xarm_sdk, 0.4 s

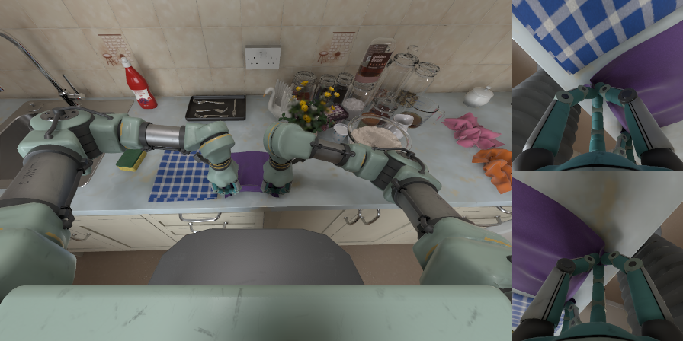R 411 -64 934, 2 0 -100, -100 0 -2, 1, tips 0 -4 146, 7 8 146, -9 7 143. L 410 96 934, 2 0 -100, 100 1 2, 0, tips 0 3 147, -1 -9 143, -10 -6 144. Base. Head 0 55. Camera 99 0 1490, 57 0 -82, 0 -100 0
right.set_servo_cartesian([410.5, -63.9, 934.1, -178.8, 0.0, -90.0])
right.set_gripper_position(5)
right.move_thumb(0.0, -4.0, 145.8)
right.move_index(6.9, 7.8, 145.8)
right.move_middle(-8.5, 6.6, 142.8)
left.set_servo_cartesian([409.7, 95.6, 934.0, 179.0, 0.3, 90.3])
left.set_gripper_position(2)
left.move_thumb(0.0, 3.4, 146.5)
left.move_index(-0.8, -9.2, 143.3)
left.move_middle(-10.2, -6.1, 144.5)
base.move(0.0, 0.0, 0.0)
head.move(0.0, 55.1)

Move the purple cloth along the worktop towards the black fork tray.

right.set_servo_cartesian([404.2, -64.3, 929.5, -179.9, 0.0, -90.0])
right.set_gripper_position(237)
right.move_thumb(0.0, 26.5, 121.3)
right.move_index(-28.5, -16.6, 108.6)
right.move_middle(21.5, -11.9, 115.1)
left.set_servo_cartesian([403.6, 95.8, 929.2, 180.1, 0.3, 90.3])
left.set_gripper_position(265)
left.move_thumb(0.0, -29.5, 119.5)
left.move_index(-28.9, 16.4, 109.8)
left.move_middle(24.2, 14.3, 112.4)
base.move(-0.1, -0.1, 0.0)
head.move(0.1, 54.9)
